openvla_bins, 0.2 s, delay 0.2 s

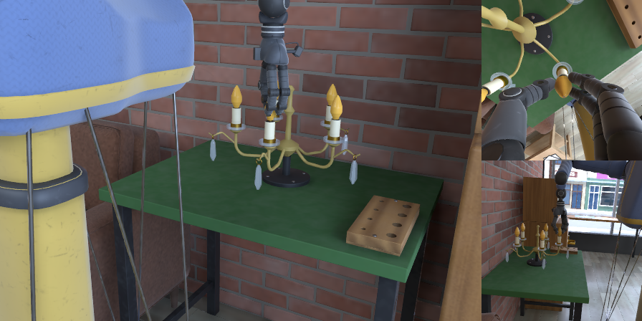R 80 -144 1273, -1 95 31, 29 29 -91, 21, tips 0 -22 177, 15 20 177, -15 22 178. Base. Camera 520, 2 -95 -32

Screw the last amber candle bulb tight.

129 128 127 126 198 150 10 128 128 128 128 128 128 128 128 128 128 128 128
